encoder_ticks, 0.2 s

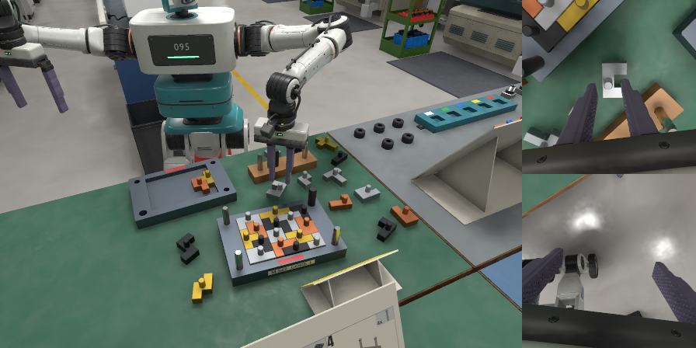R joints 126 73 -95 109 -69 114 -125, 360 -371 219, 0 0 -100, -26 -97 1, 128. L joints 112 47 -116 87 105 -81 19, 514 293 63, 0 0 -100, -30 -95 0, 34. Torso joints 313. Base. Camera 1211 239 638, -78 0 -63, 2 100 -2
3482,2875,963,3289,1259,3343,627,128,3317,2578,732,3043,3246,1123,2260,34,313,0,0,2048

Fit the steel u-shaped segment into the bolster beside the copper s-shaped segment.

3482,2874,963,3289,1259,3344,627,128,3312,2577,731,3043,3242,1128,2262,34,312,0,0,2048
